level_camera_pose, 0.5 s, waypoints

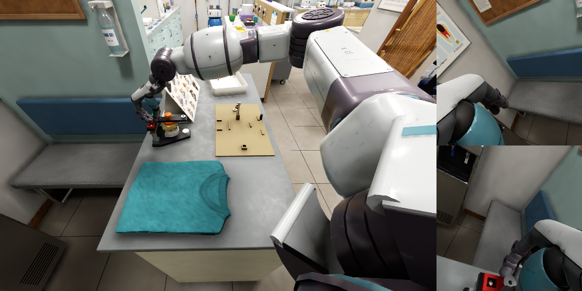R -291 429 592, 1 100 0, -97 1 25, 13, tips 21 42 153, 34 74 155, 9 76 154. L -563 104 208, 0 100 0, 73 0 -68, 119, tips 22 14 152, 30 -130 154, 6 -130 154. Base. Head -47 45. Camera 571, 0 71 70, 100 0 0
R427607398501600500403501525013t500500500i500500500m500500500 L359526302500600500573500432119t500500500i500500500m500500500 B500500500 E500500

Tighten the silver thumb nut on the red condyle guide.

R427607398500600501441499581000t502517494i498491497m500491496
